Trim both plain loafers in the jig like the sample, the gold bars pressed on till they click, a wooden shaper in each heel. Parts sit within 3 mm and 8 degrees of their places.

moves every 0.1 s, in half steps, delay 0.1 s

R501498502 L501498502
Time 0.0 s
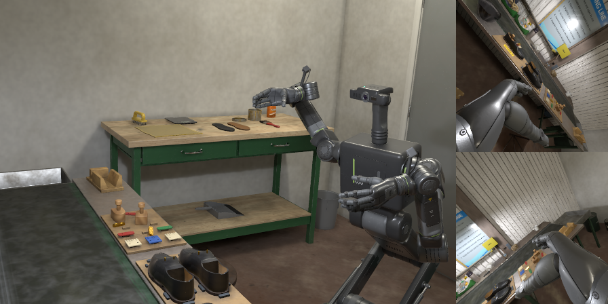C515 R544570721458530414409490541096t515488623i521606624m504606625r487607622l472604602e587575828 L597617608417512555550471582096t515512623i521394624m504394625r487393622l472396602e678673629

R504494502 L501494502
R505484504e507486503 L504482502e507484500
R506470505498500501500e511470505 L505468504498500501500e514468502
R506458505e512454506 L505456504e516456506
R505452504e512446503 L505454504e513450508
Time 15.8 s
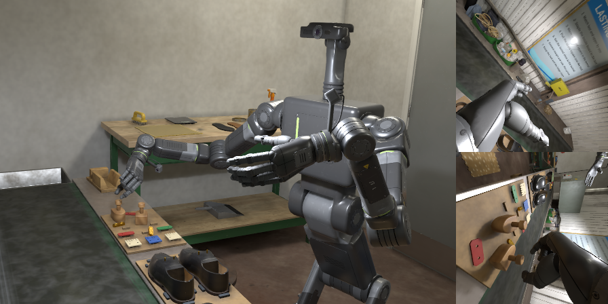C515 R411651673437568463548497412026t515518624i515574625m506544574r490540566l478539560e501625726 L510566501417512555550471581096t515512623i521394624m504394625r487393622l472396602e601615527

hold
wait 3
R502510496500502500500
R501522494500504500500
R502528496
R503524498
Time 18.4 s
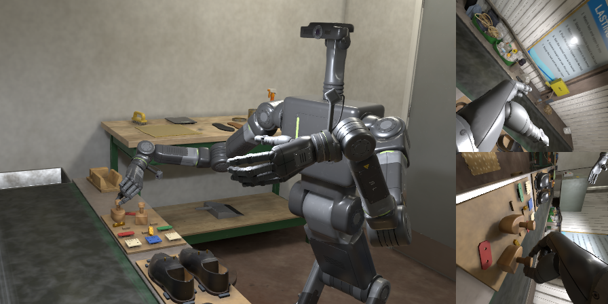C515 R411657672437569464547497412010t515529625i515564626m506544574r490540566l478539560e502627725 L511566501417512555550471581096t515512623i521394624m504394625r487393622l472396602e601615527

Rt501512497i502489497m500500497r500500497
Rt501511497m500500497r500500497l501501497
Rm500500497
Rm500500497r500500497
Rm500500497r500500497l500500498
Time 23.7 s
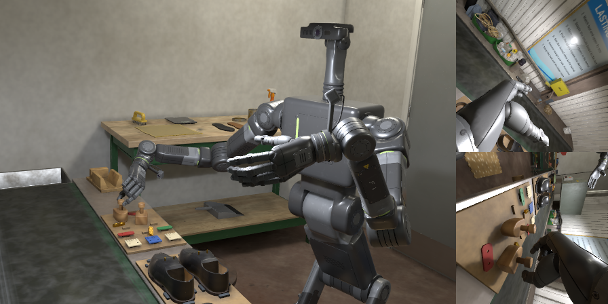C515 R413657673437568462549497413025t515519624i516575626m506543574r490540566l478539559e503627726 L510566501417512555550471581096t515512623i521394624m504394625r487393622l472396602e600616527

Rt500504500i499496500
Rt500506500i499494500
Rt500506500i500494500
Rt500505500i500493500
Rt500504500i500493500
Rt500504500i500493500
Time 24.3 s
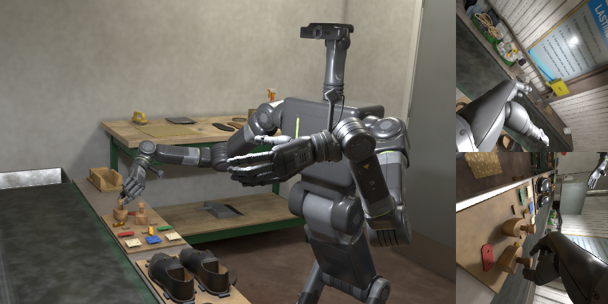C515 R413657673437568462549497413016t515525624i515569626m506543574r490540566l478539559e503627726 L511566501417512555550471581096t515512623i521394624m504394625r487393622l472396602e600616527

Rt500504500i501493500
Rt500505500i501493500
Rt500503499i501495498
Rt500507498i501492497m500500498r500500498l501501499
Rt501512496i502488495m500500497r500500497l501501497
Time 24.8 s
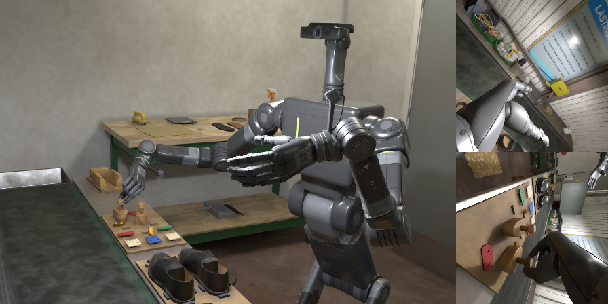C515 R413657673437568462549497413010t515528625i515562627m506543574r490540566l478539559e503627726 L511566501417512555550471581096t515512623i521394624m504394625r487393622l472396602e600616527

hold
Rt501513497m500500497r500500497
Rm500500497r500500497l500500498
Rm500500497l500500498
Rm500500497r500500497l500500498
Rm500500497l500501498
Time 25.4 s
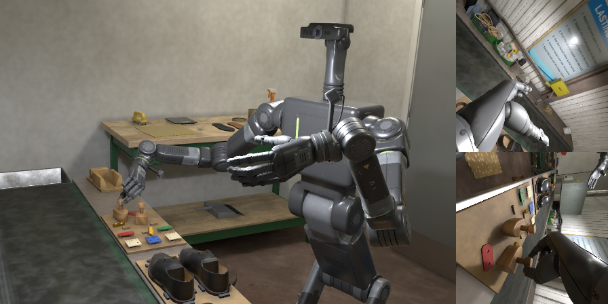C515 R413657673437568462549497413009t515529625i516561625m507544568r490540560l479540555e503627726 L511566501417512555550471581096t515512623i521394624m504394625r487393622l472396602e600616527

Rm500500497r500501497l500501498
Rt502517495i502484495m500500497l500501498
Rt502518494i502483494m500500497l500501498
Rm500501498r499501498
Ri503483494m500501498
hold
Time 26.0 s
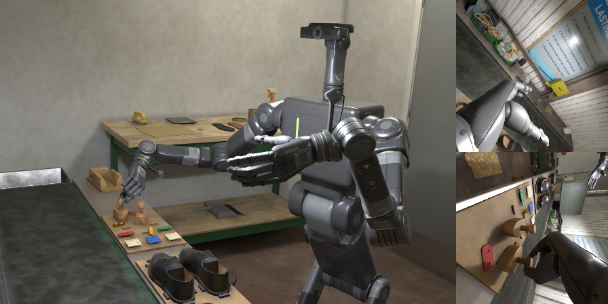C515 R413657673437568462549497413009t515529624i515561625m507544563r490541557l478542552e503627726 L511566501417512555550471581096t515512623i521394624m504394625r487393622l472396602e600616527

Rr500502499l500500499
hold
R503494500
R503482500
R503464498
R508440487
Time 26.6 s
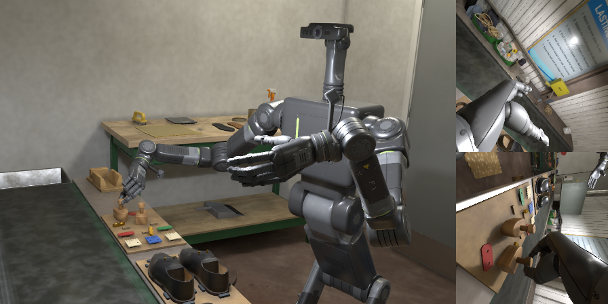C515 R413656673437568462549497413009t515529624i516561625m507545563r490543556l478542551e503627726 L510566501417512555550471581096t515512623i521394624m504394625r487393622l472396602e600616527

R517426468
R530432442e499486513
R542450418
R552468404
R554480400
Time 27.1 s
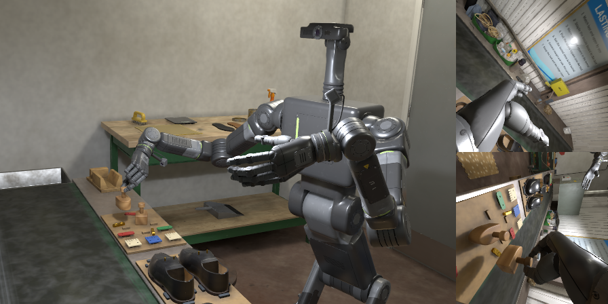C515 R418641662437568463549498413009t515529624i516561625m507545562r490543555l478542551e502624729 L511566501417512555550471581096t515512623i521394624m504394625r487393622l472396602e600616527

R554486397500502500500
R552490398
R552490398
R551490399
R551490399
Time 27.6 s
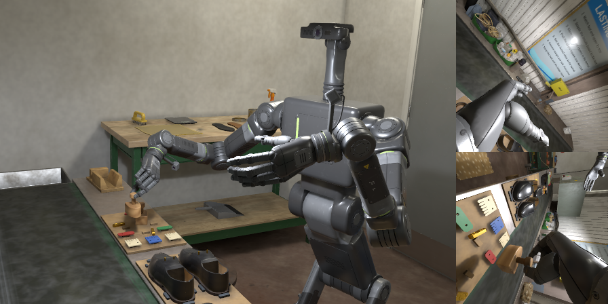C515 R431638636437569464548498412009t515529624i516561625m507545562r490543556l478542551e500626724 L511566501417512555550471581096t515512623i521394624m504394625r487393622l472396602e600616527

R554492400
R554490400e480530435
R552490398e484534423
R552490398e486534416
R554490400e490530411
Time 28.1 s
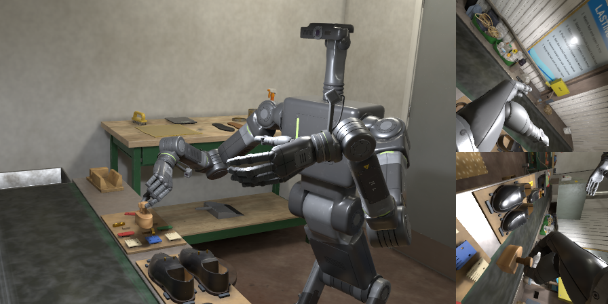C515 R444637610437569464548498412009t515529624i516561625m507545562r490543556l478542551e494632709 L511566501417512555550471581096t515512623i521394624m504394625r487393622l472396602e600616527

R554490400
R552490401498502501500
R552490401
R554490400
R552490401e512512397
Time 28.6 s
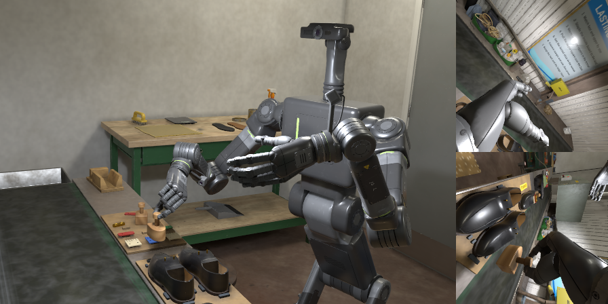C515 R457635583436568464547498412009t515529624i516561625m507545562r490543556l478542551e492638685 L511566501417512555550471581096t515512623i521394624m504394625r487393622l472396602e600616527

R552492401e518508398
R552492401e522502400
R550492405e519492410
R547496412e505482428
R541502424t503517495e489474447
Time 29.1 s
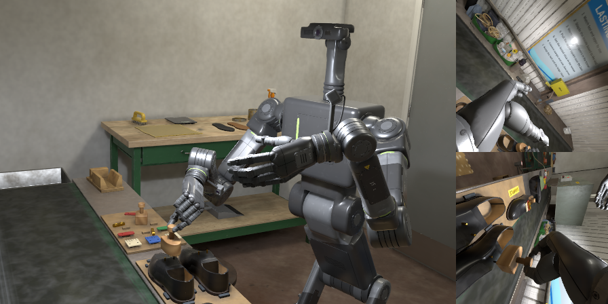C515 R470633557436568464547498412009t515529624i516561625m507545562r490543556l478542551e497639660 L511566500417512555550471581096t515512623i521394624m504394625r487393622l472396602e601616527

R527510451e486478471
R514514478e491488491
R504510495e496496501
hold
hold
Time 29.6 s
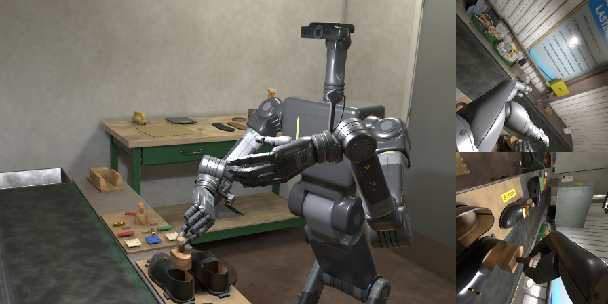C515 R476636545436568464547498412009t517529624i516561625m507545562r490543556l478542551e495635652 L511566500417512555550471581096t515512623i521394624m504394625r487393622l472396602e601616527

hold
hold
hold
R499498506
R497500507
hold
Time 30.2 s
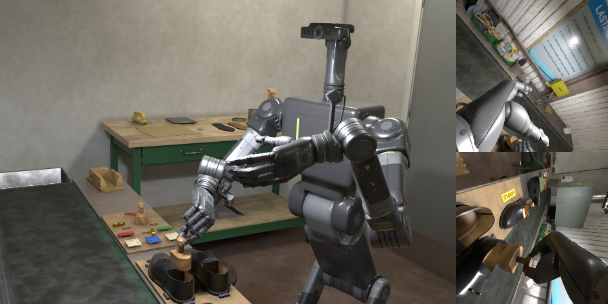C515 R476636545436568464547498412009t517529624i516561625m507545562r490543556l478542551e495635653 L511566500417512555550471581096t515512623i521394624m504394625r487393622l472396602e601616527

hold
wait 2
Rt500518495
hold
hold
R500508500502500503500
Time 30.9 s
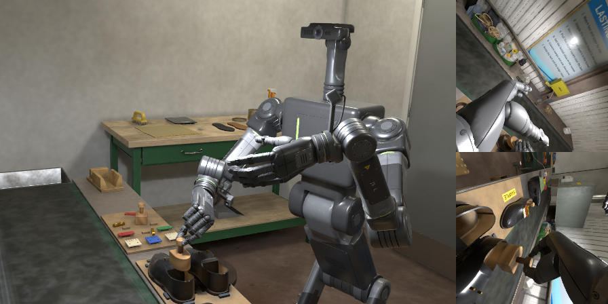C515 R476636546436568464547498412009t516529624i516561625m507545562r490543556l478542551e494635653 L511566500417512555550471581096t515512623i521394624m504394625r487393622l472396602e601616527

R502524499505498506500
R502544499505498506500
R501556502
R500554503
R501544504
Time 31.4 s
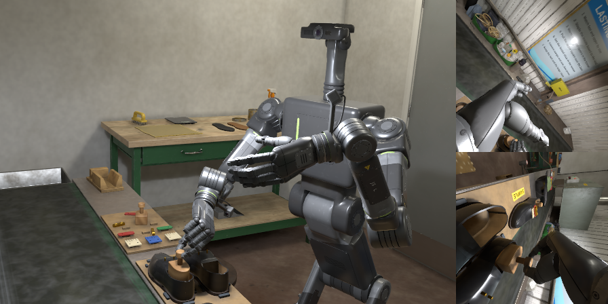C515 R476646545434567465548502412009t516529624i516561625m507545562r490543556l478542551e496637654 L511566500417512555550471581096t515512623i521394624m504394625r487393622l472396602e601616527

R501532504
R500524503
R500520503
R501516502
hold
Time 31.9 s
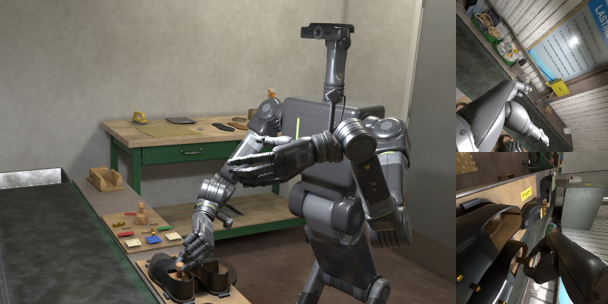C515 R476654545434567465548502412009t516529624i516561625m507545562r490543556l478542551e498639656 L511566500417512555550471581096t515512623i521394624m504394625r487393622l472396602e601616527

R500502503
hold
hold
hold
hold
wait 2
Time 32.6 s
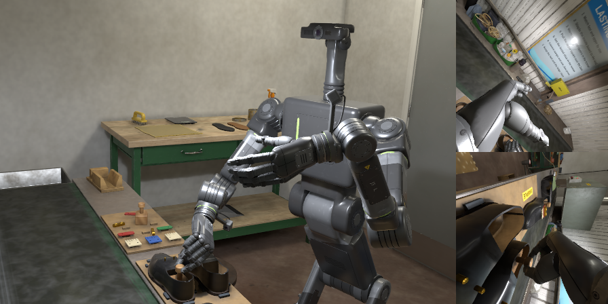C515 R476655545434567465548502412009t516529624i516561625m507545562r490543556l478542551e499640657 L511566500417512555550471581096t515512623i521394624m504394625r487393622l472396602e601616527

Rt501509498i501491498
Rt499500500i500499500
Rt500499500i500501500
Rt500499500i500502500
Rt500498500
Rt500498500i500502500
Rt500496500i500505500m500499504r500498504l500499503
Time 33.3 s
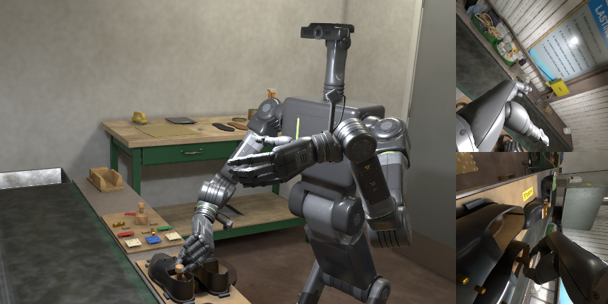C515 R476655545434567465548502412013t516527625i515564626m507545562r490543556l478542551e499640657 L511566500417512555550471581096t515512623i521394624m504394625r487393622l472396602e601616527

Rt500498500
Rm500499508r500498507l501498506
Rm500499507r500500504l501499503
Rt500501500m500500503r500500503
Rm499500502r500500502l500500502
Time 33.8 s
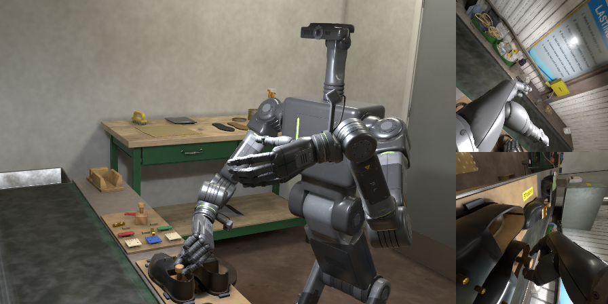C515 R476655545434567465548502412017t515524625i515569626m507543570r490541562l478540556e499640657 L511566500417512555550471581096t515512623i521394624m504394625r487393622l472396602e601616527

Rm499500502r500500502
Rr500500502
R501490502m500500502r500500502l500500502
R501478502m500501502
R500468503r500499501l501500501
R500468503r500499501l501500501
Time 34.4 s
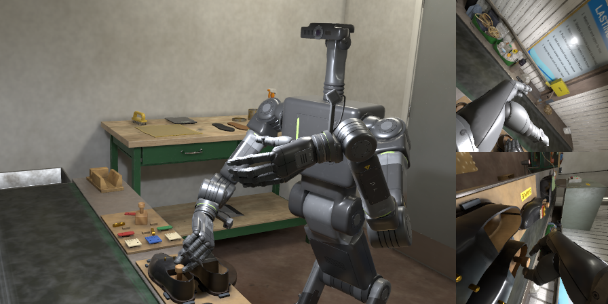C515 R476652545434567465548502412016t516525625i515569626m506543574r490541565l478539559e498639656 L511566500417512555550471581096t515512623i521394624m504394625r487393622l472396602e601616527

R500474503
hold
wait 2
Rt499499500i499501500
Rt499491501i499510501
Rt499478502i499524501
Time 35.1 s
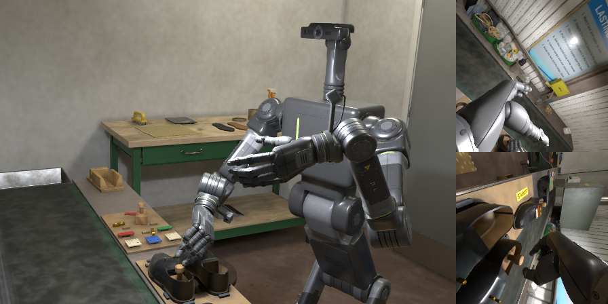C515 R476649545434567465548502412017t515525625i515569626m506544574r490540566l479539560e497638655 L511566500417512555550471581096t515512623i521394624m504394625r487393622l472396602e601616527

Rt500469499i500530499
Rt501471497i501526497
hold
hold
Ri500503499
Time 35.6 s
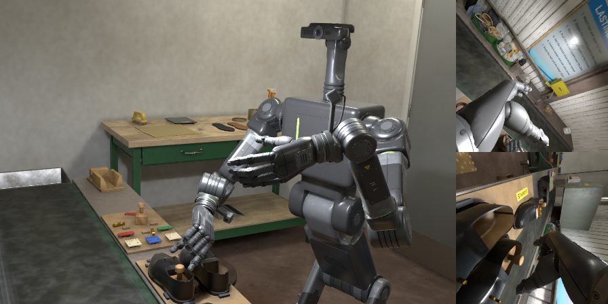C515 R476649545434567465548502412068t515490624i515603625m506544574r490540566l479539560e497638655 L511566500417512555550471581096t515512623i521394624m504394625r487393622l472396602e601616527

hold
hold
R499482506t500505501i500499500
R499468513t500511501i500493501
R494464539501502494500t500515501i500489501
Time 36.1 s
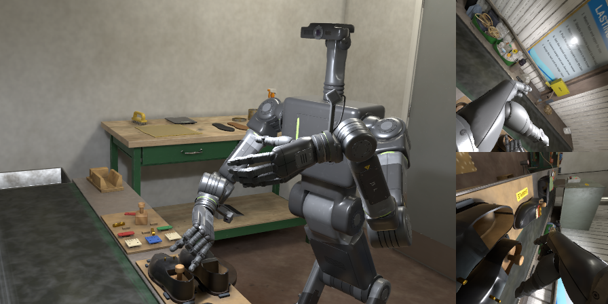C515 R476648545434567465548502412071t516488623i515605624m506544574r490540566l479539560e497638655 L511566500417512555550471581096t515512623i521394624m504394625r487393622l472396602e601616527

R489476567506502488500t500513497i500486498
R483488589512502479500t500512492i500486492
R479496601515502472500t500510487i500488487
R479504608515502469500t499503495i499495493
R479508611515502469500t500503493i500497493e483492579
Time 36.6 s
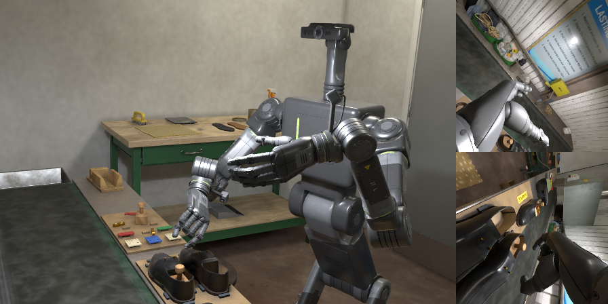C515 R473643562443577471547501412039t516510617i515584618m506544574r490540566l479539560e491636666 L511566500417512555550471581096t515512623i521394624m504394625r487393622l472396602e600616527

R479510611513502471500t500503497i500498499m500500499e488492580
R479510611515502472500t500508496i501493498m500500498r500500498l500500498
R479512611515502472500t499502499i500499500m500499500r500500499l500499500
R477512612515502472500t500504499i501496499m500500499r500500498l500500499
R479512611515502472500t501506499i501494498m500500497r500500497l500500497
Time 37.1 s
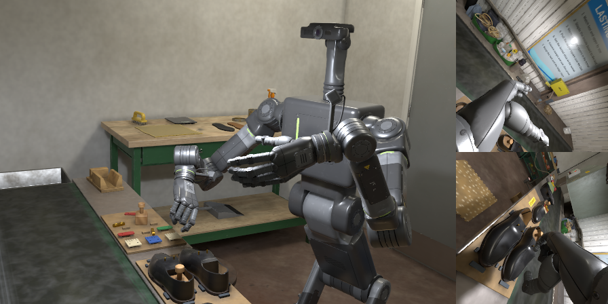C515 R468646590464592482546500411029t515516611i516577612m506544573r490540565l479539559e487633688 L511566500417512555550471581096t515512623i521394624m504394625r487393622l472396602e601616527

R479512611513502471500t501509499i501491498m500500497l501500497
R478514610515502469500t500495499i499505499m500500502r500500502l500500501
R478520607515502469500r500500502l500500502e507478561
R481530597515502472500l500500502
R483544586512502476500r500500501l500500501
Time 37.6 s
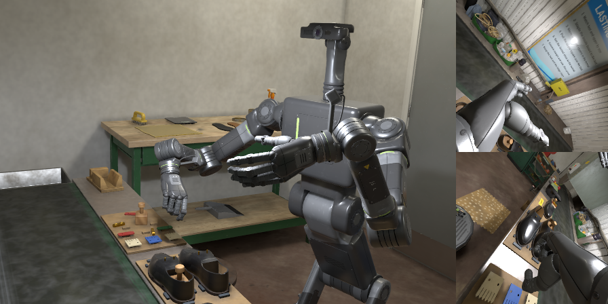C515 R464651619489599494545499411029t516517610i516577611m506543573r490540565l479539558e487626708 L511566501417512555550471581096t515512623i521394624m504394625r487393622l472396602e600616527

R490558561508500487500
R495570538504500495500
R500560517
R501540504
R502518499
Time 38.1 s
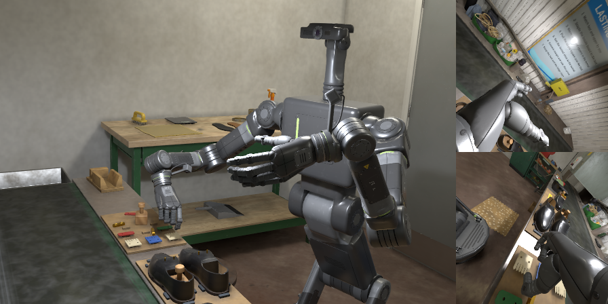C515 R461666634501600500544499410034t516513609i515580610m506544574r490540566l478539559e492626715 L511566501417512555550471581096t515512623i521394624m504394625r487393622l472396602e600616527

hold
hold
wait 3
R503496498
hold
hold
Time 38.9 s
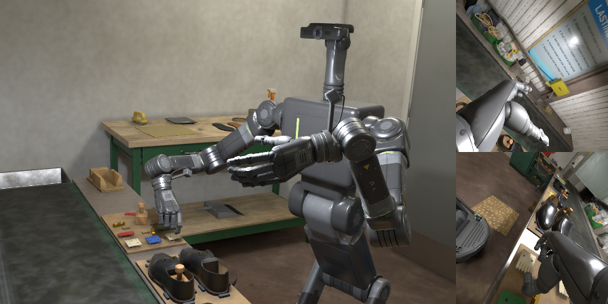C515 R461668633500600500544500410034t516513609i515580610m506544574r490540566l478539559e493627715 L511566501417512555550471581096t515512623i521394624m504394625r487393622l472396602e600616527

R503498500
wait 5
R503510500
R503522500
R503528500
R502522499
